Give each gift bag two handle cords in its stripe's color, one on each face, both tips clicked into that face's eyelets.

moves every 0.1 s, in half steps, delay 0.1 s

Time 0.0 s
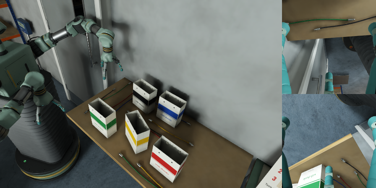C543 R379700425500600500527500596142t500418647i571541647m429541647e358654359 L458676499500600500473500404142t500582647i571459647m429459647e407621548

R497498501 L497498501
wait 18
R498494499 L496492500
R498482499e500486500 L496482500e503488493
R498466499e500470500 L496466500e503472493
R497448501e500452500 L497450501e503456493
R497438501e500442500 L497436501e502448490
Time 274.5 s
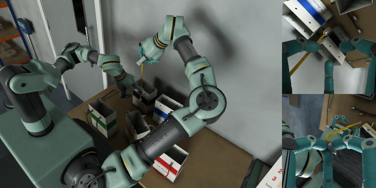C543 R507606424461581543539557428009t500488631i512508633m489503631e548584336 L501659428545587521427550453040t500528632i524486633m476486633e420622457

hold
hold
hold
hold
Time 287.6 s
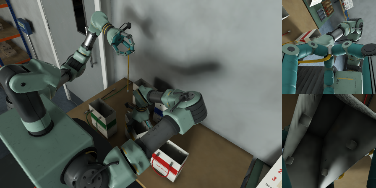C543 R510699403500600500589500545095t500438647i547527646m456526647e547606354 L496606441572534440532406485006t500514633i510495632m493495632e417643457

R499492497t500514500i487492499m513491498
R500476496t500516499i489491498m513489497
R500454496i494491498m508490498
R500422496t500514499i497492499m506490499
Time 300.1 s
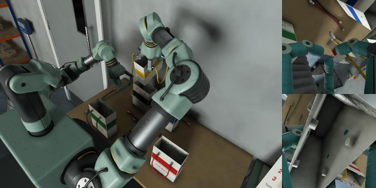C543 R519614434511588545576522439067t500451647i534520646m472522645e533568340 L489663440545586478578473556027t500523630i518489629m482490630e407655456

hold
hold
L504502495503500499500
L509508493503498497500t500501500i497502500m504502500
L517520490507494494500t500494500i496503500
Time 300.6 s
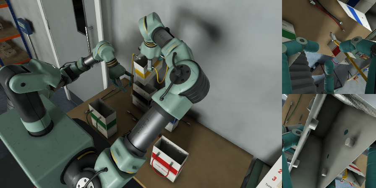C543 R519614434511588545576522439067t500451647i534520646m472522645e533568340 L489664440545587479578473556040t500528632i524486632m476486633e407655456

L524530488510492491500m504503500e515538484
L531536487513490490500i496502500m504503500e513540484
L534540486515490489500t500497500i496502500m504503500e511538483
L529536488513490490500t500497500i496502500m504502500e504526489
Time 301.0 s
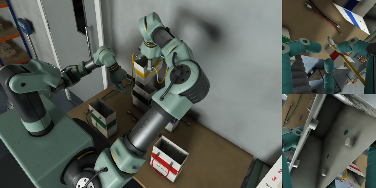C543 R519614434511588545576522439067t500451647i534520646m472522645e533568340 L493669439550585485575467558029t500523632i520489632m481489633e408661454

L523530490512492492500t500497500i496502500m505502500e501520492
L514518493t500496500i496502500m505502500
Lt500496500i496502500m504503500
L501500496t500496500i496503500m504503500
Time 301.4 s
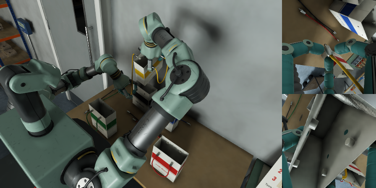C543 R519614434511588545576522439067t500451647i534520646m472522645e533568340 L498674438554584493570459559019t500519632i515491632m486492633e409664453

Lt500496500i496503500m504503500
Lt500496500i496503500m505502500
Lt500498500i496502500m505502500
Rt500512498i497492499m501494499 Lt500497498i495502497m505503496
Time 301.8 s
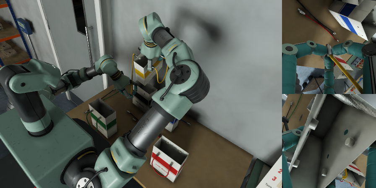C543 R519614434511588545576522439067t500451647i534520646m472522645e533568340 L498675438554584494570459559010t500515633i511494633m490494633e409665452

Lt500490492i487507488m513508487
Lt500484487i480511479m520512478
Lt500484488i478512478m520513479
hold
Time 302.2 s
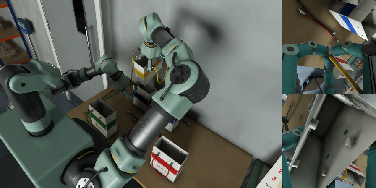C543 R519614434511588545576522439067t500451646i534520646m472521644e533568340 L498675438554584494570459559007t500513631i510494632m492495632e409665452

Li479513479
hold
hold
L492490503501504496500
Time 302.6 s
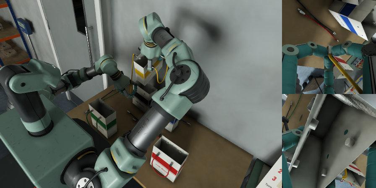C543 R519614434511588545576522439067t500451646i534520646m472521644e533568340 L498675438554584494570459559007t500513632i509493632m492495632e409665452

L483480515502512494500
L465460533507524488500
L449442551511536483500
L438424563516548476500t500483487i478514479m522513478
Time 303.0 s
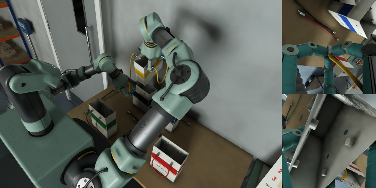C543 R520614434511588545576522439067t500451646i534520646m472521644e533568340 L496672440556582491572456554007t500513632i509493632m492495632e405664453

L436412567520556471500
L450400560525564465500
L471394546531566461500e471460512
L494388532538570455500e502460512
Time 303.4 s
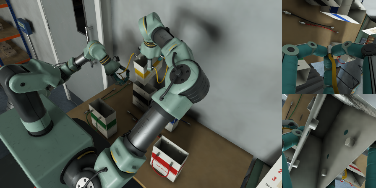C543 R519614434511588545576522439067t500451646i534520646m472521644e533568340 L486658451565574481576440525007t500513632i509493633m493495632e392657456

L510386523542570450500
L519384518546568445500
L519384516547564441500
L521386513550558440500
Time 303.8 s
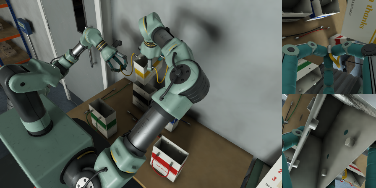C543 R519614434511588545576522439067t500451646i534520646m472521644e533568340 L486639456573560468557420480006t500513632i509493633m493495632e393650458

L524390510549552442500
L533400498546544445500
L541408489542538448500
L551418475540530454500e568476497
